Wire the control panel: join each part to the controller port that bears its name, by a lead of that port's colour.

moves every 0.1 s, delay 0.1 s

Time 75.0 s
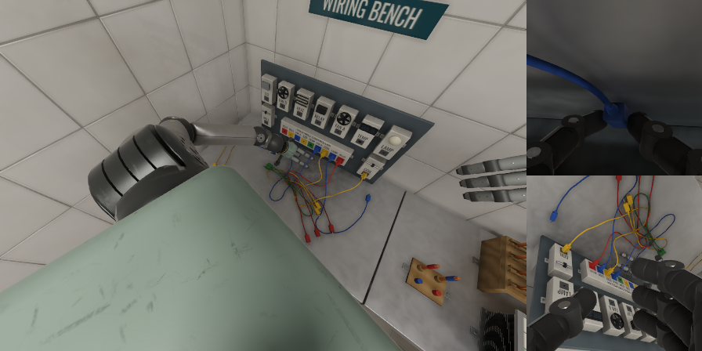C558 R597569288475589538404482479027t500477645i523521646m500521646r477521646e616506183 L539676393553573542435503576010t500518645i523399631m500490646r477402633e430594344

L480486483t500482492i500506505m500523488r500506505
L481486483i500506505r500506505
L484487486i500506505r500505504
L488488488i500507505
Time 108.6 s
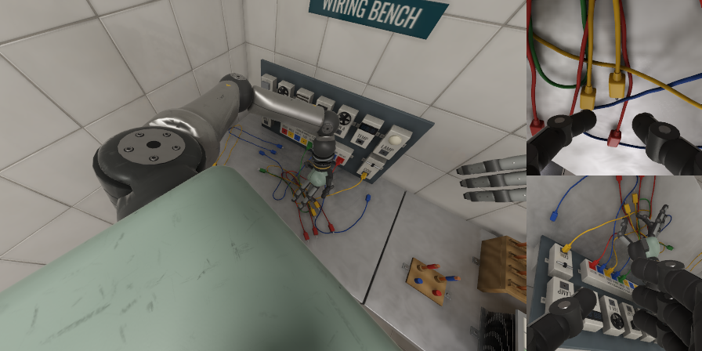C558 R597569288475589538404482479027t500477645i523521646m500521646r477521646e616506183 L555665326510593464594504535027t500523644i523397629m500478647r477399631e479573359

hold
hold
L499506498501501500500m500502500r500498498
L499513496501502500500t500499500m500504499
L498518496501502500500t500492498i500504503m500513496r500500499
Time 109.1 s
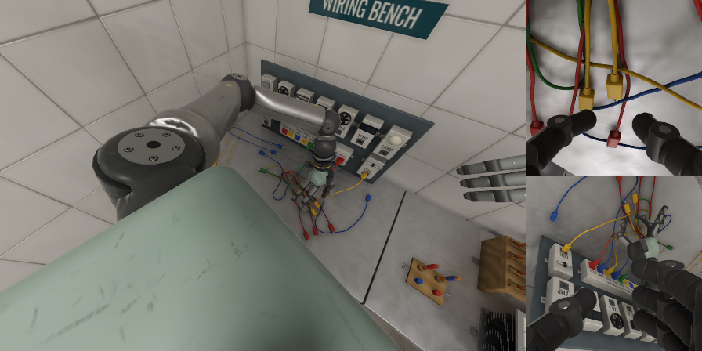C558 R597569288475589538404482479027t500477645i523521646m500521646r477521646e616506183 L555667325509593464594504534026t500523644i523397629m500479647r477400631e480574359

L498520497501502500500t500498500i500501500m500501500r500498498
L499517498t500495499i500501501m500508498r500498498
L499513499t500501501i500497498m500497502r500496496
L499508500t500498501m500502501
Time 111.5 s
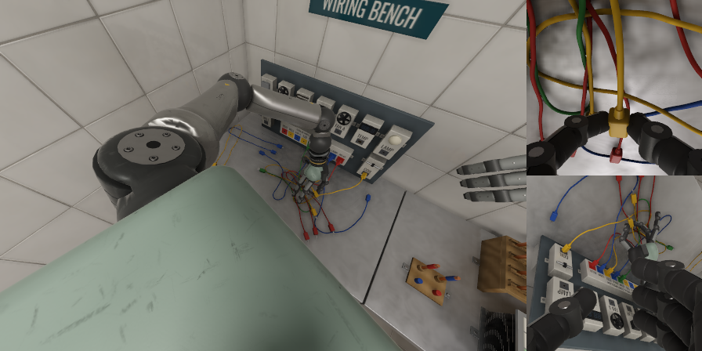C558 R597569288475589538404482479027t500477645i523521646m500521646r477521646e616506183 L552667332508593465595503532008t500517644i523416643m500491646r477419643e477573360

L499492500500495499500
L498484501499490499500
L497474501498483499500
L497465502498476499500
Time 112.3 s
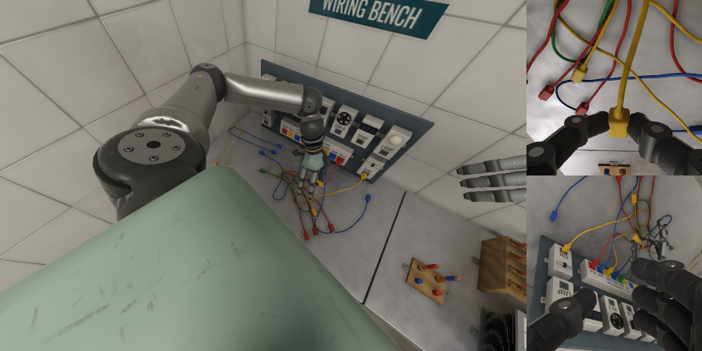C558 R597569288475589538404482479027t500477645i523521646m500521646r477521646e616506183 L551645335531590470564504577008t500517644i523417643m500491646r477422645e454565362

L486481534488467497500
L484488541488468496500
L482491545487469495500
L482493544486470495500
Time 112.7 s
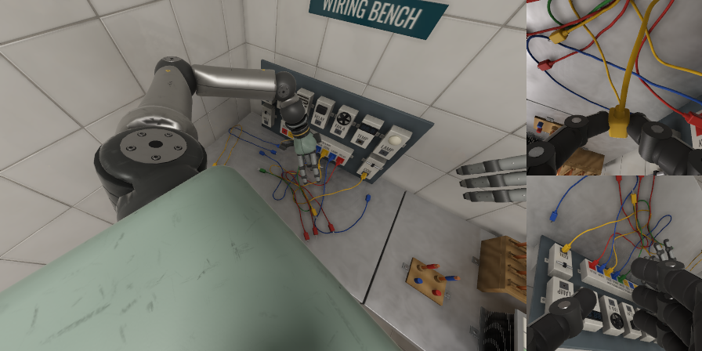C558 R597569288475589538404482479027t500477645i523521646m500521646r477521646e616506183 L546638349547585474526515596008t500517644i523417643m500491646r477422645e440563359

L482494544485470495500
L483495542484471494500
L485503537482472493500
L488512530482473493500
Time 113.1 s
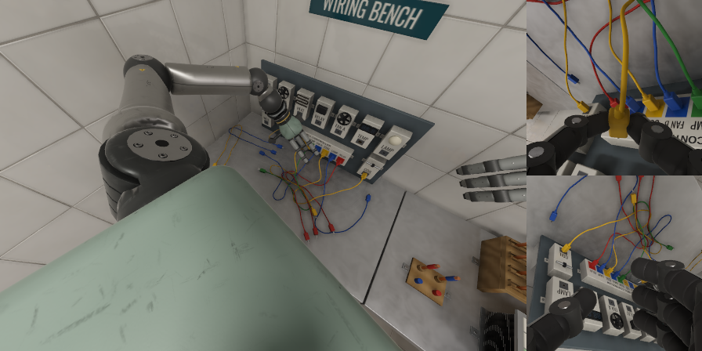C558 R597569288475589538404482479027t500477645i523521646m500521646r477521646e616506183 L539635368563575481484537592008t500517644i523417643m500491646r477422645e426560354

L491525522481474492500
L493535515480475491500
L497539511482478491500
L501538511485481491500
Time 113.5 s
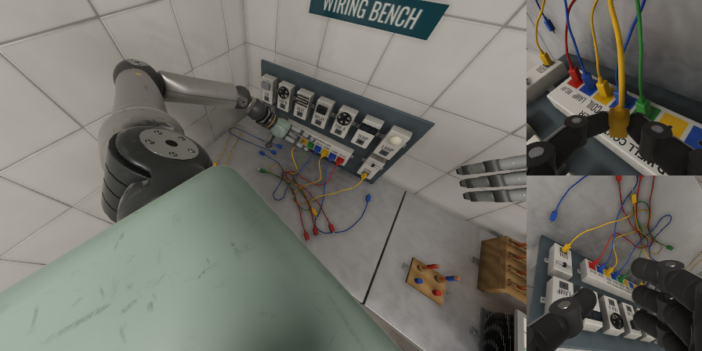C558 R597569288475589538404482479027t500477645i523521646m500521646r477521646e616506183 L536645380577562489458564565008t500517644i523417643m500491646r477422645e422562351

L506528511491489494500
L509517511497495497500e515514504
L507506506
L502501501
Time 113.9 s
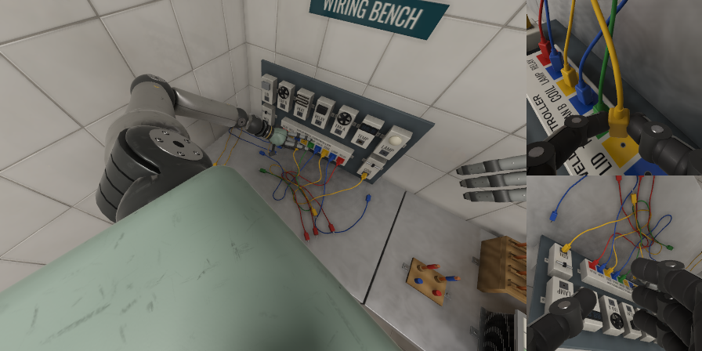C558 R597569288475589538404482479027t500477645i523521646m500521646r477521646e616506183 L538658385584554495454576545008t500517644i523417643m500491646r477422645e427570352

L500499498500500500500
hold
hold
L501499500
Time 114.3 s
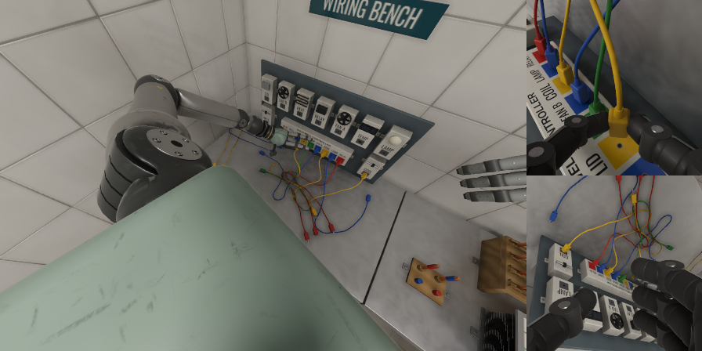C558 R597569288475589538404482479027t500477645i523521646m500521646r477521646e616506183 L538658386584554495454576545008t500517644i523417643m500491646r477422645e428571353

L503499502
L504499503501499500500
L503499502
L502499502
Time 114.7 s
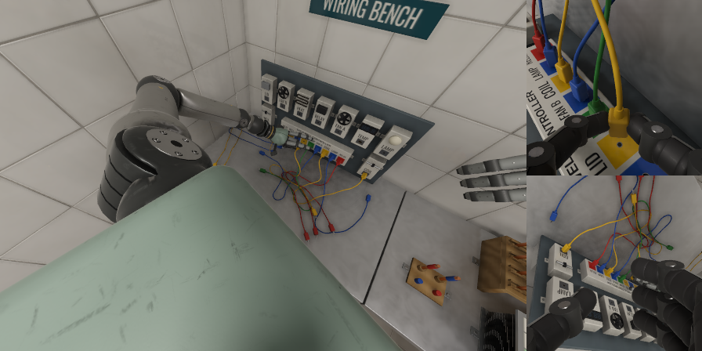C558 R597569288475589538404482479027t500477645i523521646m500521646r477521646e616506183 L540659387584554496454576545008t500517644i523417643m500491646r477422645e429571353

L502498502
L503498502
L503499502
L503500502
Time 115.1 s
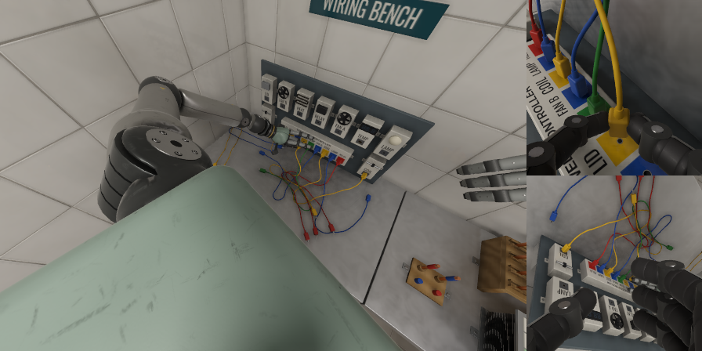C558 R597569288475589538404482479027t500477645i523521646m500521646r477521646e616506183 L541658389584554496454576545008t500517644i523417643m500491646r477422645e430572353

L503499502
L503498503
L503499503
L503499503
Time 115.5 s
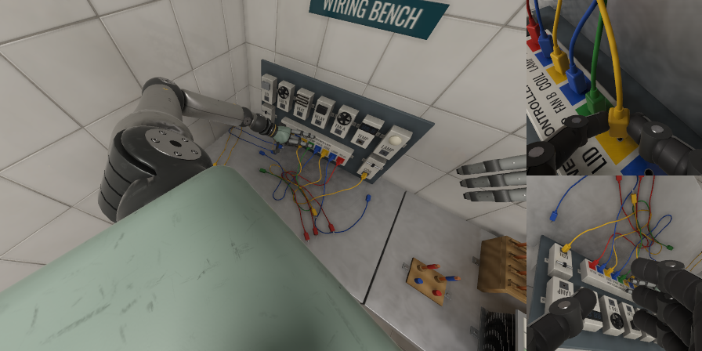C558 R597569288475589538404482479027t500477645i523521646m500521646r477521646e616506183 L542658390584554496454576545008t500517644i523417643m500491646r477422645e431573354

L504498503
L504498503501499499500
L505498504
L506498505
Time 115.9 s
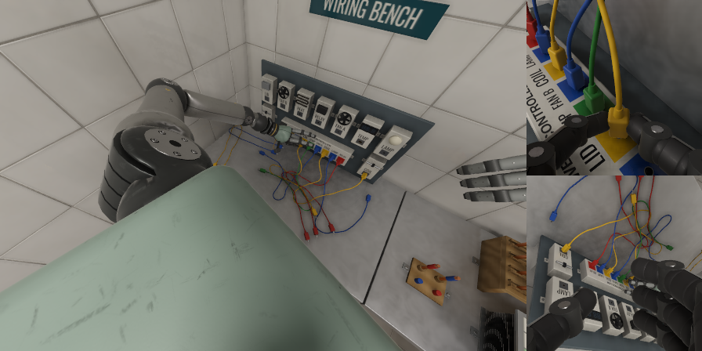C558 R597569288475589538404482479027t500477645i523521646m500521646r477521646e616506184 L543659392584553497454576545008t500517644i523417643m500491646r477422645e433574354

L507498506
L506498506
L507498507501500500500
L509498509
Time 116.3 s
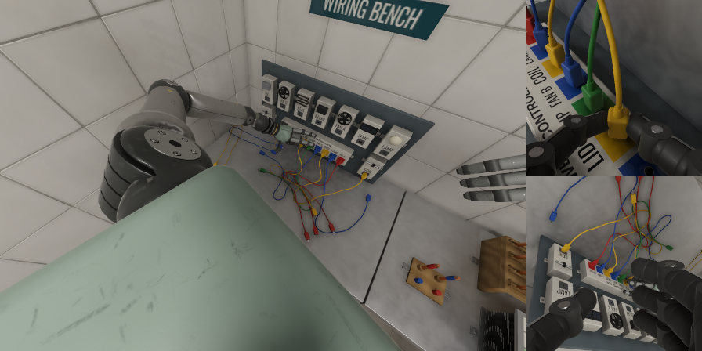C558 R597569289475589538404483479027t500477645i523521646m500521646r477521646e617506184 L544659393584554496453576545008t500517644i523417643m500491646r477422645e435575355

L510498510
L511498511
L511499509
L512498510
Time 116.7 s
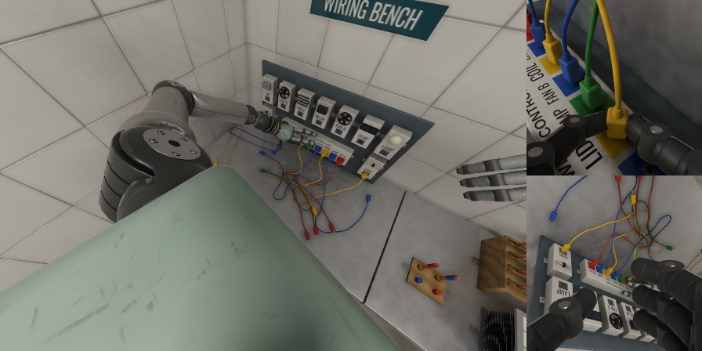C558 R598569289475589538404483479027t500477645i523521646m500521646r477521646e617507185 L546659395584554496453576545008t500516643i523417643m500490646r477422645e437575356

L513498512
L502501500500500500500
hold
L503501501
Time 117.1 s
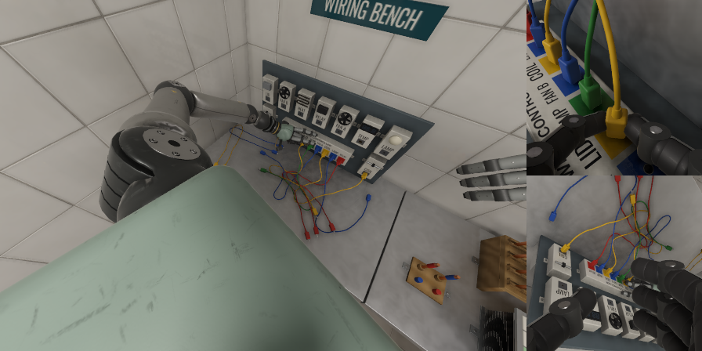C558 R598569289475589538404483479027t500477645i523521646m500521646r477521646e617506185 L545659395584554495453576545008t500516643i523417643m500490646r477422645e437575356

hold
hold
hold
L503500501
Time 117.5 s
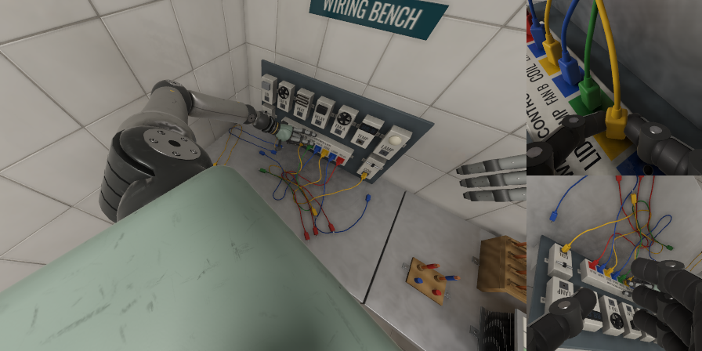C558 R597569289475589538404482479027t500477645i523521646m500521646r477521646e617506184 L545659394584554495453576545008t500515643i523417643m500489646r477422645e436575355

L503500500
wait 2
L502500500t500475488i500501500m500539474
L501500500t500491497m500515494
L501499499t500501500i500499500m500501500
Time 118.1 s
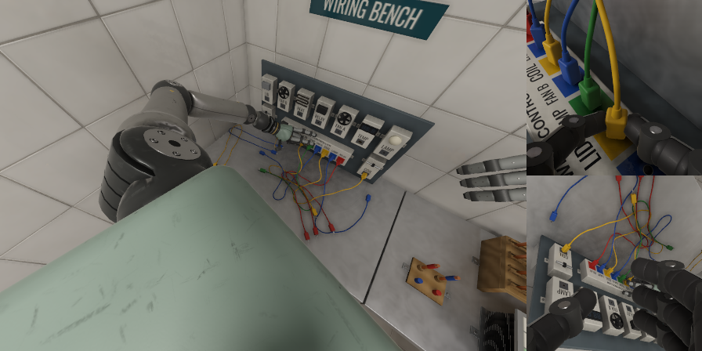C558 R597569288475589538404482479027t500477645i523521646m500521646r477521646e616506184 L545659394584554495453576545009t500516643i523418643m500489646r477422645e435575355

L500499499i500499500m500499500
L500499499
L498498498m500502499
L492494498t500501499m500500499
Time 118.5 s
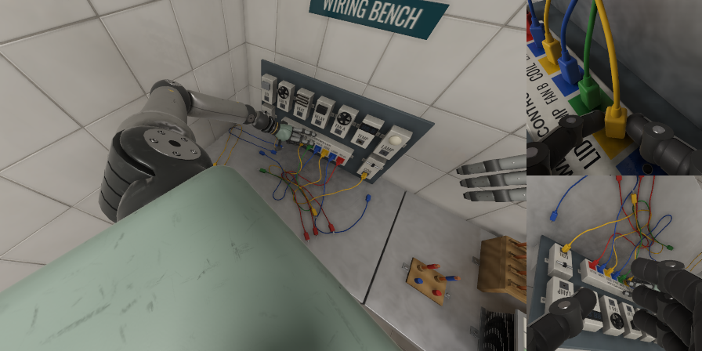C558 R597569288475589538404482479027t500477645i523521646m500521646r477521646e616506183 L544659394584554495453576545013t500518643i523417643m500486647r477422645e434575354

L485491496t500505500i500498498m500496499r500497499
L473488488501502501500t500509501i500491494m500491499r500487493
L465487480502506503500t500508502i500489493r500484491
L466489480505516508500t500505502i500487491m500494501
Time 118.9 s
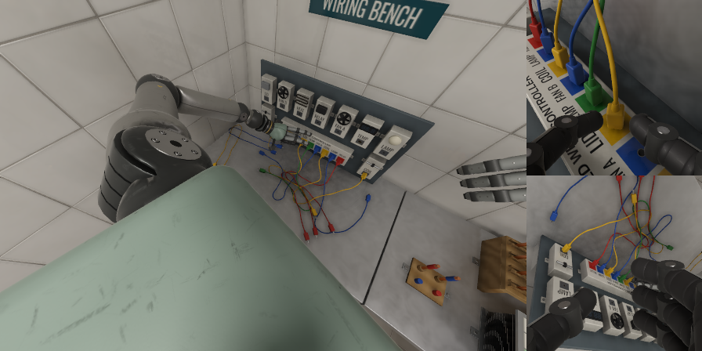C558 R597569288475589538404482479027t500477645i523521646m500521646r477521646e616506183 L535656391583555494453575547022t500522643i523413641m500482646r477416642e428570353

L470493482508525513500t500501501i500488491m500498501r500487491
L475494485510528514500t500499501i500491493r500490492
L477495486512530514500t500498500i500494495
L478498486513530514500t500498500
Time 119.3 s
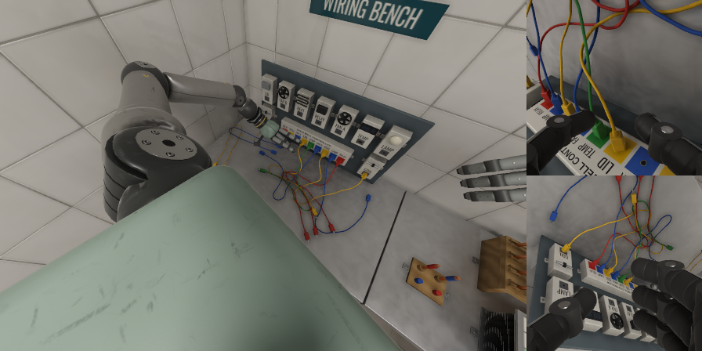C558 R597569288475589538404482479027t500477645i523521646m500521646r477521646e616506183 L521653383563573474465557574029t500525645i523398630m500478647r477400632e426562353

L477501485514529513500i500499499r500497497
L476505484515529511500
L475509483517529510500i500498498r500496496
L475514483518529510500
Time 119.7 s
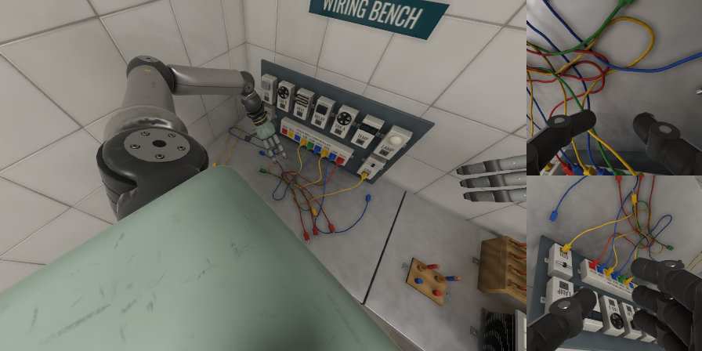C558 R597569288475589538404482479027t500477645i523521646m500521646r477521646e616506183 L510656376537588470495534594027t500524645i523399631m500478647r477400632e428560355

L476516484518527508500r500497498
L477516485517525505500i500497497
L480515487515521503500i500497497r500497497
L484512489512516502500r500499499
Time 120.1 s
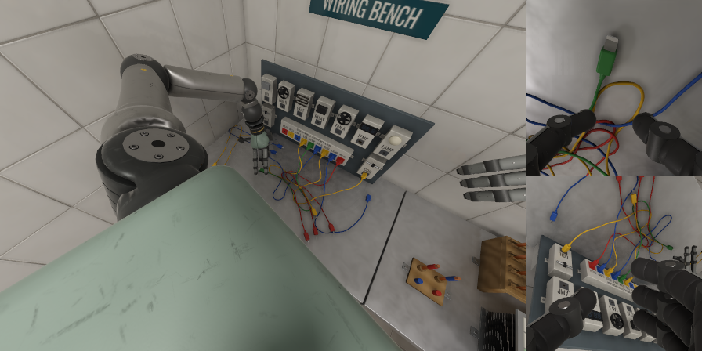C558 R597569288475589538404482479027t500477645i523521646m500521646r477521646e616506183 L500662371522596481526513596027t500524645i523399631m500478647r477399630e426560354

L489508491509511501500r500499499
L494503495505506501500
L499500498
hold
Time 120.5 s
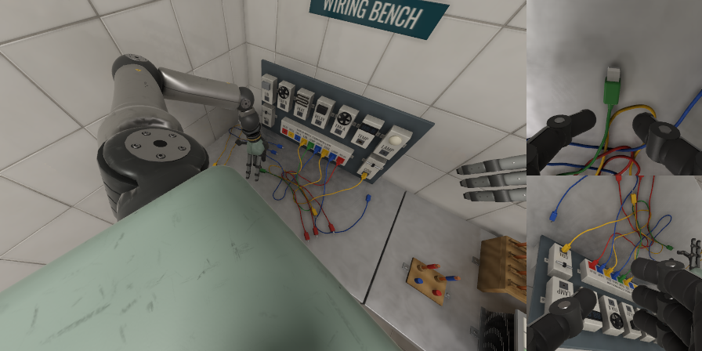C558 R597569288475589538404482479027t500477645i523521646m500521646r477521646e616506183 L496666369518598489539503592027t500524645i523399631m500478647r477397629e423559352

hold
L500506497
L501513495500501500500
L501518495
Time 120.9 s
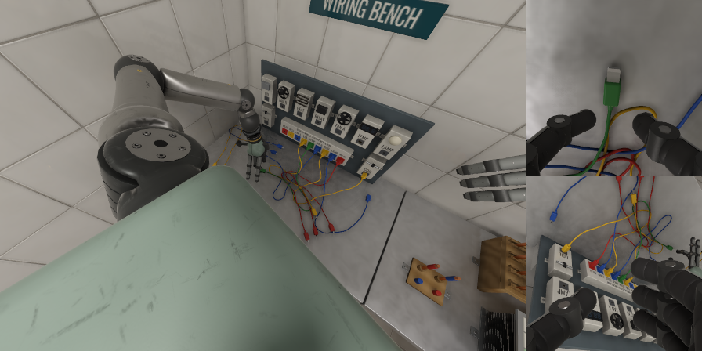C558 R597569288475589538404482479027t500477645i523521646m500521646r477521646e616506183 L497669368518598489540503592027t500524645i523399631m500478647r477397629e424560353

L501520496500501500500
L501518497e510506504
L500513498t500499500i500498498m500502500e509503504
L500506498t500495500m500505500
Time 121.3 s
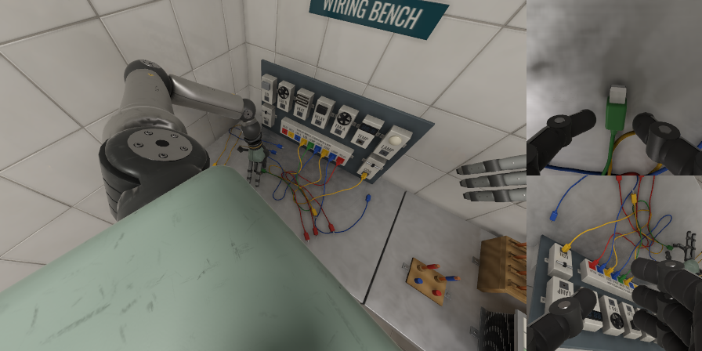C558 R597569288475589538404482479027t500477645i523521646m500521646r477521646e616506183 L497677367518598488541504591027t500524645i523400631m500478647r477397629e427563354

L499502498m500505500
L499502498m500505500
Lt500496500m500505500
Lt500496500m500505500
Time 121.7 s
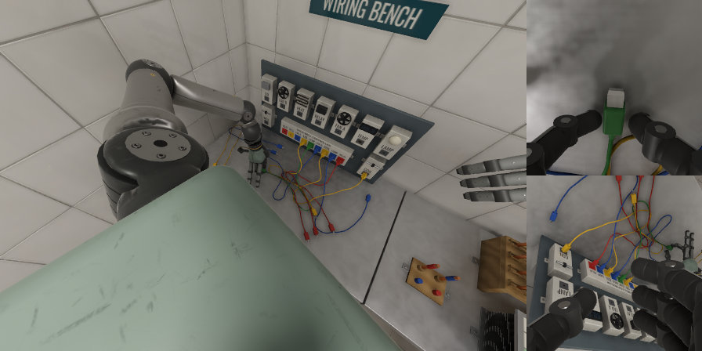C558 R597569288475589538404482479027t500477645i523521646m500521646r477521646e616506184 L497677368518598489541503591019t500520645i523400632m500483647r477397629e427563354

L499501497t500496500m500505500
L499500497t500496500m500505500
Lt500500501m500502499
L498498498t500487495i500499499m500521490r500503503
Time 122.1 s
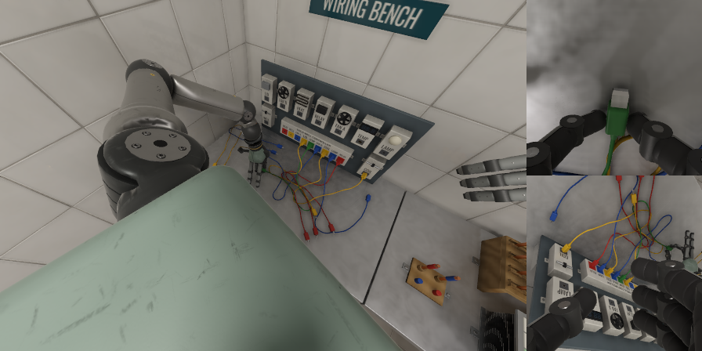C558 R597569288475589538404482479027t500477645i523521646m500521646r477521646e616506183 L497677367518598489541503591013t500518645i523400632m500487647r477397629e427563354

L498495498t500475487i500502501m500538475r500506505
L500489498t500465478i500505504m500547462
L500485498t500471484i500507505m500540471r500506505
L500483499t500476488i500507505m500535478r500506505
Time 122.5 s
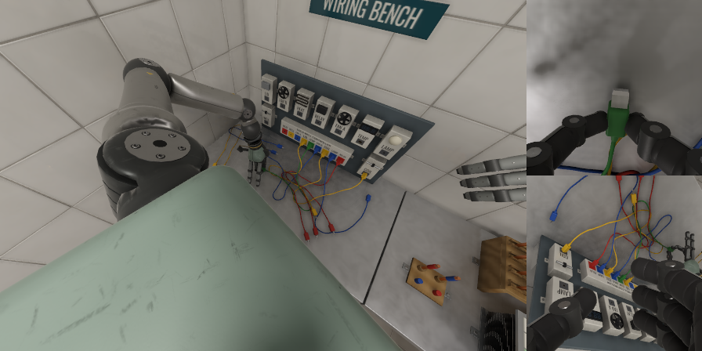C558 R597569288475589538404482479027t500477645i523521646m500521646r477521646e616506183 L497674367518598488541503591008t500516644i523406636m500489646r477403634e426562354

L500483499t500483493i500506504m500528485r500507505
L500488498t500485494i500502501m500524488
Li500499499m500525487r500506504
Lr500507504
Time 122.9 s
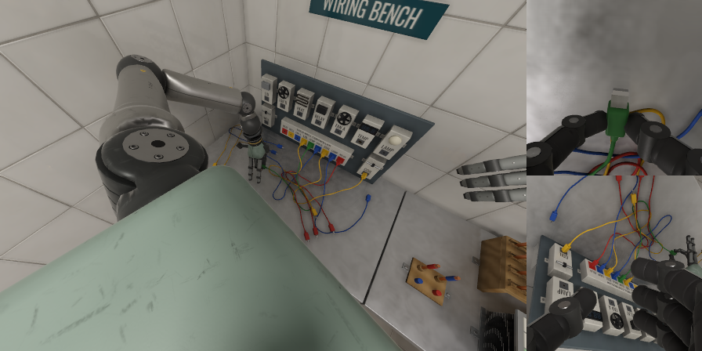C558 R597569288475589538404482479027t500477645i523521646m500521646r477521646e616506183 L497669367518598489541503591009t500516644i523416643m500489646r477410639e424560353

hold
L500499498
L501498492500496500500i500494497r500504502
L501496485500490501500r500504502
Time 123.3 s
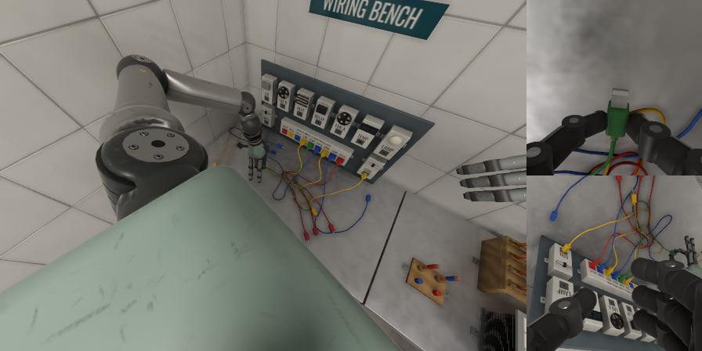C558 R597569288475589538404482479027t500477645i523521646m500521646r477521646e616506183 L497669367518598489540504592010t500517644i523417644m500489646r477416642e424560353

L502494475500484502500
L503493467500479502500i500498499r500503501
L504494460500474501500t500482492i500502501m500527485r500503501
L505496453500470501500t500479490m500532481
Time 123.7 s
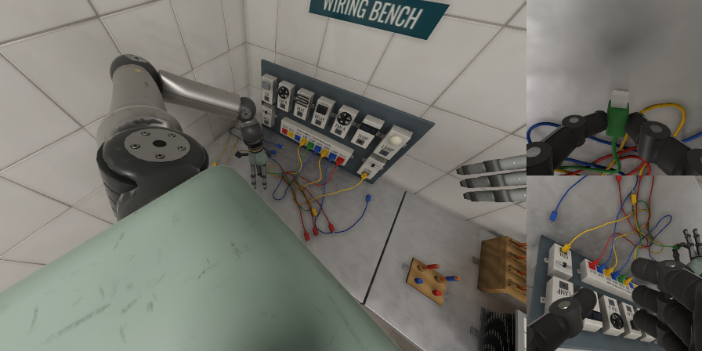C558 R597569288475589538404482479027t500477645i523521646m500521646r477521646e616506183 L498667356518598494514504599010t500517644i523411640m500489646r477420644e422559352

L505498452500469501500t500475488i500501500m500536477r500502501
L505500451500468500500t500472485i500501501m500540472
L505502451500467499500t500469482i500502501m500543467
L505503452500468499500t500467480m500547462
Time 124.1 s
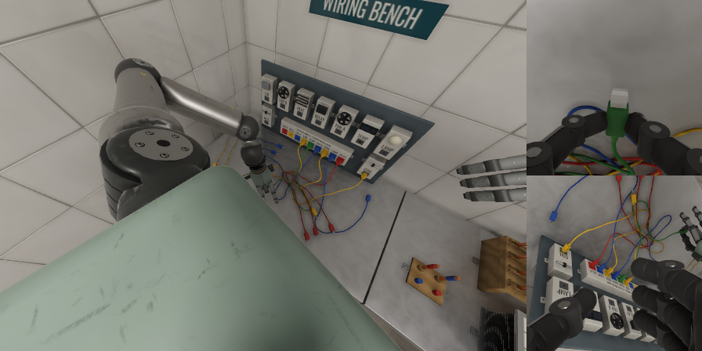C558 R597569288475589538404482479027t500477645i523521646m500521646r477521646e616506184 L501667333518598504461503592009t500516644i523414642m500489646r477422645e425563353

L504507455500470498500i500500499e532522509
L503512459500473498500i500501500
L500515470500481499500i500502501
L496518479500489499500i500505502
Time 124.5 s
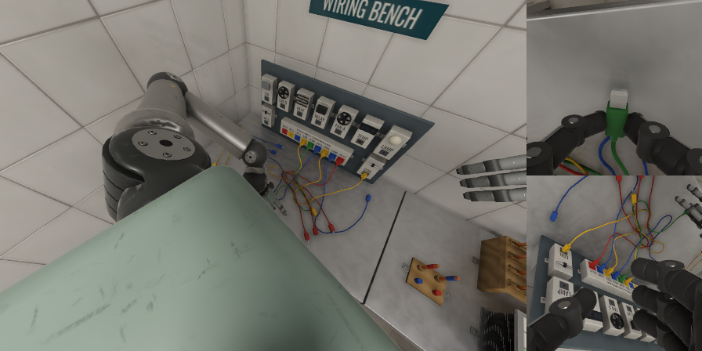C558 R597569288475589538404482479027t500477645i523521646m500521646r477521646e616506184 L502671316517598512430504571008t500515644i523416643m500489646r477422645e437573356

L494518487501495500500
L494513493501498500500t500475487i500502501m500538474
L496507497t500491497i500498499m500515494
L498503499t500501500i500497499m500500501
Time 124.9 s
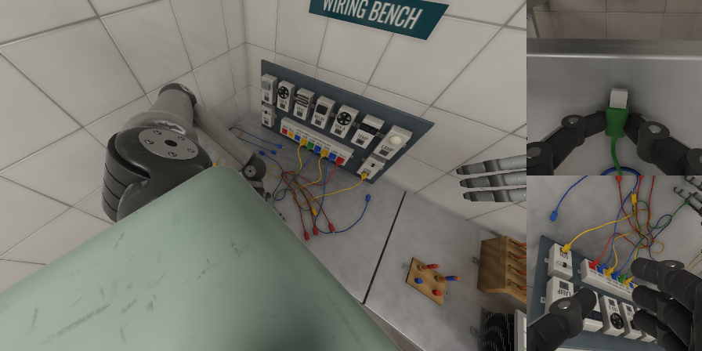C558 R597569288475589538404482479027t500477645i523521646m500521646r477521646e616506184 L501677313517598514426503568009t500515644i523420644m500488646r477422645e438577355

L499502499m500501500
Lt500502500m500500499
L499501499m500500499
L499500499t500503500m500498499
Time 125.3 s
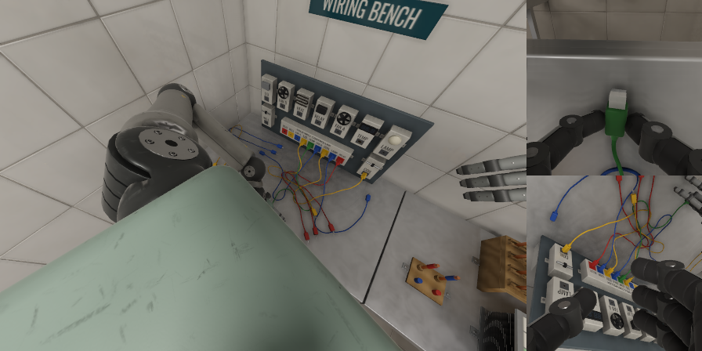C558 R597569288475589538404482479027t500477645i523521646m500521646r477521646e616506184 L501677313517598514426503568012t500517643i523417643m500486647r477422645e438577355

L499495499t500508501i500493496m500493500r500492496
L500490500t500511502i500487492m500491500r500485492
L504482504t500508501i500487491m500493500r500481488
L508477508t500503501i500488492m500497500
